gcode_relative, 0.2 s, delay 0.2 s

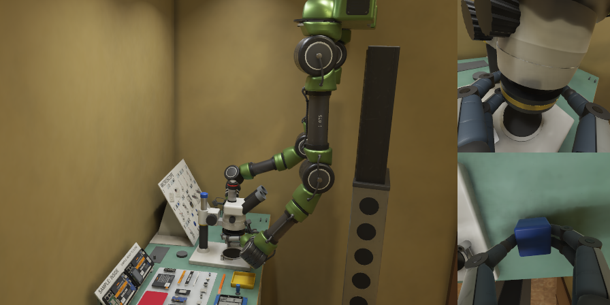R 439 -97 822, 0 0 -100, 18 -98 0, 44, tips 0 -31 144, 12 30 147, -12 30 146. L 363 77 884, 77 -62 -16, -61 -78 10, 71, tips 0 46 145, 12 -52 146, -12 -32 145. Base. Camera -105 1579 1591, 31 -92 -23, -95 -32 3

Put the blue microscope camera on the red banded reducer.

T1 G91 G1 X-0.2 Y2.2 Z25.0 A0.0 B0.0 C0.0 S29.1
T1 M100 (middle) 0.0 -1.5 -1.2
T2 G91 G1 X0.0 Y0.0 Z0.0 A0.0 B0.0 C0.0 S56.0
